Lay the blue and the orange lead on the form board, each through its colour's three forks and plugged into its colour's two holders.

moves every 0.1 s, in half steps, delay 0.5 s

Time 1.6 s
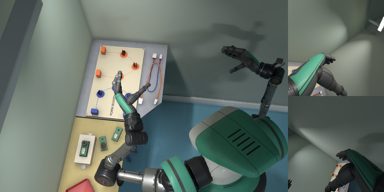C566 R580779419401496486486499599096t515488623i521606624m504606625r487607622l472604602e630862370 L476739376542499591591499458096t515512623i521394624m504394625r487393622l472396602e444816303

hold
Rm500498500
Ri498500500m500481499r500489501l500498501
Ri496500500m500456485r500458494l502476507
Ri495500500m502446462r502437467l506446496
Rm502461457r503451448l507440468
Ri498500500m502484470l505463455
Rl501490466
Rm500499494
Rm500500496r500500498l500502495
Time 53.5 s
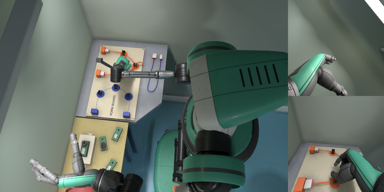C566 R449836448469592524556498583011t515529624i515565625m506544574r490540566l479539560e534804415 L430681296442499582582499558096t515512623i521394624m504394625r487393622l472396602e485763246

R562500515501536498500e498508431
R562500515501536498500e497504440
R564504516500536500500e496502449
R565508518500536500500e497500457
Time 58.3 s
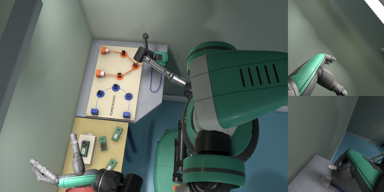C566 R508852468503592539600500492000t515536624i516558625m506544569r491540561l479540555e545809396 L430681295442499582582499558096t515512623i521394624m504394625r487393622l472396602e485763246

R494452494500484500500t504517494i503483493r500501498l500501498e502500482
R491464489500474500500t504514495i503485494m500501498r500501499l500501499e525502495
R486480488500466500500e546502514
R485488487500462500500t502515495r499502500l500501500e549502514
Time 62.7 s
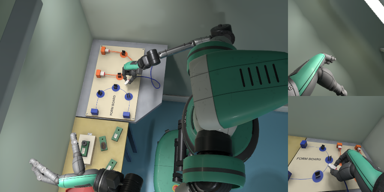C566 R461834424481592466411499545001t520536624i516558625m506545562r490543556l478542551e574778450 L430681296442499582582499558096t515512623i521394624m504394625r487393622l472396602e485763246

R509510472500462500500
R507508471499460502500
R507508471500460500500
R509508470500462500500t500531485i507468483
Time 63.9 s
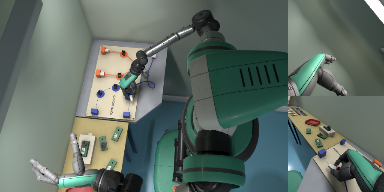C566 R465840405514592464407499463001t518536624i516558625m506545562r490543556l478542551e554769460 L430681296442499582582499558096t515512623i521394624m504394625r487393622l472396602e485763246

hold
hold
hold
R493498496501496503500
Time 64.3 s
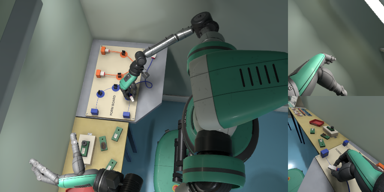C566 R465841404515592464409499459002t515535624i516559625m506545562r490543556l478542551e554770459 L430681295442499582582499558096t515512623i521394624m504394625r487393622l472396602e485763246

R488498492502490504500
R490504493
R494512498502494501500
R498518499
R500520500
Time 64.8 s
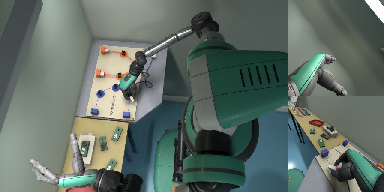C566 R465840404515592464409499459002t515535624i516559625m506545562r490543556l478542551e554770459 L430681295442499582582499558096t515512623i521394624m504394625r487393622l472396602e485763246

R501522498500502500500
R501522498500504500500
R501512498500510500500
R501502496500516500500
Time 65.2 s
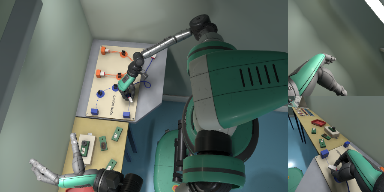C566 R463842403515593466411498454002t516535624i516559625m506545562r490543556l478542551e552773457 L430681295442499582582499558096t515512623i521394624m504394625r487393622l472396602e485763246

R501498491500524500500
R502496487500532500500
R502494482500536500500
R499492480500536500500t503515495
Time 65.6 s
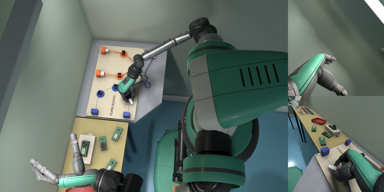C566 R463846403515593466411498455002t516535624i516559625m506545562r490543556l478542551e552776456 L430681296442499582582499558096t515512623i521394624m504394625r487393622l472396602e485763246

R495492479500536500500t503516494i503483493
R492492480502536501500
R492492480502534501500
R492492480500530500500t503520493i504480492
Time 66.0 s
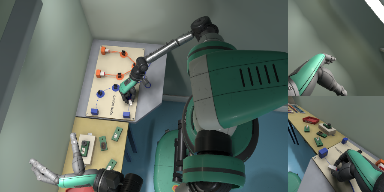C566 R463847401509593464404498471002t516535624i516559625m506545562r490543556l478542551e554775457 L430681296442499582582499558096t515512623i521394624m504394625r487393622l472396602e485763246

R495494479500520500500t502518494i503482493
R496498481t502515495i501485494
R499500487i500484494
Rt503515495i502485494
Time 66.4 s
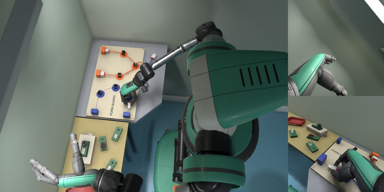C566 R462845397499593463400498497002t516535624i516558625m506545562r490543556l478542551e561781452 L430681296442499582582499558096t515512623i521394624m504394625r487393622l472396602e485763246

hold
hold
hold
hold
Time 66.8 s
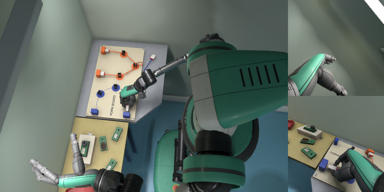C566 R460844393493593463401498513002t516535624i516558625m506545562r490543556l478542551e564789443 L430681295442499582582499558096t515512623i521394624m504394625r487393622l472396602e485763246

hold
R501502498500504500500
R502504497
R501502491
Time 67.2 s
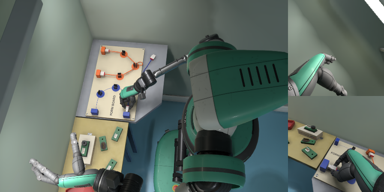C566 R460844392493593463401498512002t516535624i516558625m506545562r490543556l478542551e564789443 L430681296442499582582499558096t515512623i521394624m504394625r487393622l472396602e485763246

R498500484500502500500
hold
Rt503517495i503483494
Rt504520493i504480492
Rt504523491i504477490
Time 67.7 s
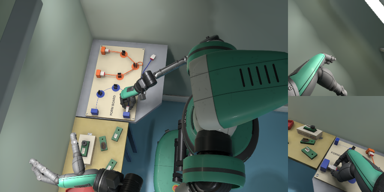C566 R460845392493593463401498514002t516535624i516558625m506545562r490543556l478542551e565790442 L430681296442499582582499558096t515512623i521394624m504394625r487393622l472396602e485763246

Rt505525489i504473487
Rt505528487i503470484
Rt506531485i505467482
Ri506468483
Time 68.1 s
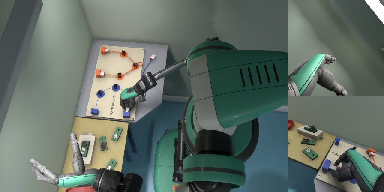C566 R460845391492593464401498515002t516535624i516558625m506545562r490543556l478542551e565791441 L430681296442499582582499558096t515512623i521394624m504394625r487393622l472396602e485763246

hold
hold
R502500494500510500500t507533484i507467482
R501500491500520500500i507466481
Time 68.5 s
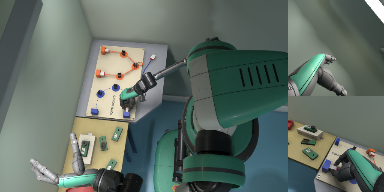C566 R460845390492593463401498515001t515536624i516558625m506545562r490543556l478542551e565791441 L430681296442499582582499558096t515512623i521394624m504394625r487393622l472396602e485763246

R501498488500524500500t507533483
R502498487500524500500
R501498484500524500500
R500498478500520500500
R501498477499514502500
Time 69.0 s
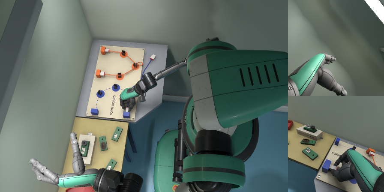C566 R460845390490593464402498520001t515536624i516558625m506545562r490543556l478542551e567794437 L430681296442499582582499558096t515512623i521394624m504394625r487393622l472396602e485763246

R504500476497508501500t512532484
R505500479
hold
R500500483498496499500t514530485i508465481
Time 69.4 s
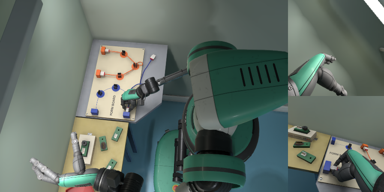C566 R461845389485593466406498535000t513537624i516558625m506545562r490543556l478542551e570798429 L431681296442499582582499558096t515512623i521394624m504394625r487393622l472396602e485763246

R493500486498492499500
R493500493499480502500
R496500499499470502500
R496500502497472501500
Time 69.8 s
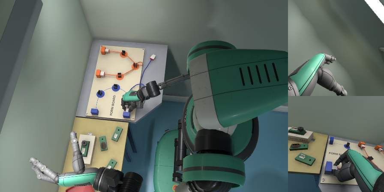C566 R461845388482593468409497542000t511538623i516560626m506545562r490543556l478542551e572800424 L430681296442499582582499558096t515512623i521394624m504394625r487393622l472396602e485763246

R498500503498480499500
R499500502500488500500
hold
R499498497
